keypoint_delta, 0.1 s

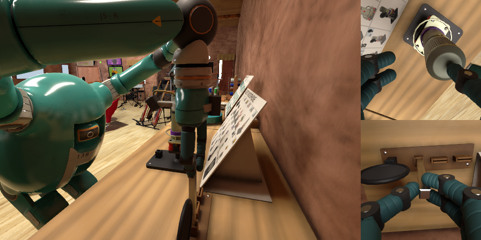R 21 166 288, 1 100 4, 26 -4 97, 3, tips 0 -9 146, 12 9 146, -12 12 147. L 26 51 610, -4 100 -3, -97 -5 -25, 59, tips 0 39 144, 12 -37 146, -12 -37 147. Base. Camera 328, 0 26 97, 100 1 0

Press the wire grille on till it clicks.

R501481500502500505499500497t500506498i500499500m500493497 L499505496515504508507496506t500498502i500500500m500499500
